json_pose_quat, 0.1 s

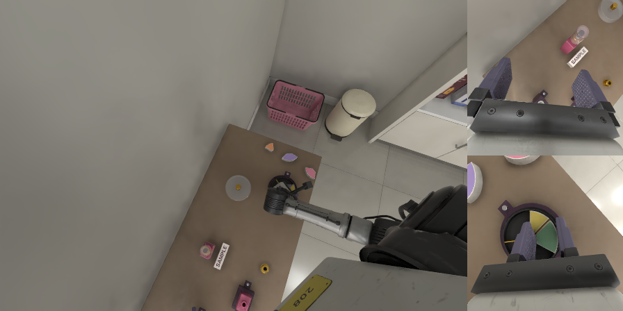R 205 -329 44, -6 -60 -80, -100 9 0, 33. L 147 207 217, 68 -30 -67, -40 -91 0, 94. Base. Head -39 69. Camera 204 -35 933, 28 -23 -93, -63 -78 0
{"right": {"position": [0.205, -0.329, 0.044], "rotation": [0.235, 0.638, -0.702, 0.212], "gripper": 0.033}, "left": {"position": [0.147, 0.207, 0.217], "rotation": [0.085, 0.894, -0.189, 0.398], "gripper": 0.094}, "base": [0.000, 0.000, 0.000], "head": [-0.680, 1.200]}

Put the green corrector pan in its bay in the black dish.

{"right": {"position": [0.206, -0.329, 0.042], "gripper": 0.028}, "left": {"position": [0.148, 0.207, 0.217]}, "head": [-0.678, 1.200]}
